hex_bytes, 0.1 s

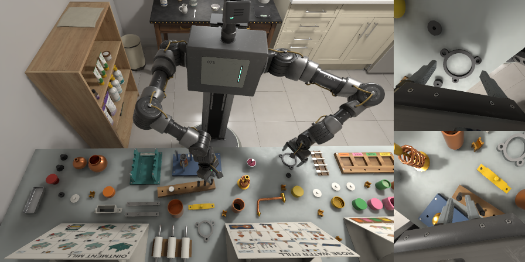R 80 987 363, 21 97 -15, -59 1 -81, 28. L 539 1045 508, 0 100 0, -51 0 86, 104. Base. Camera 1090, 1 84 54, 100 -1 0

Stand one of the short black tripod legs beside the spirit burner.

8017FD848800800800BF98008008008008008000F2800800800
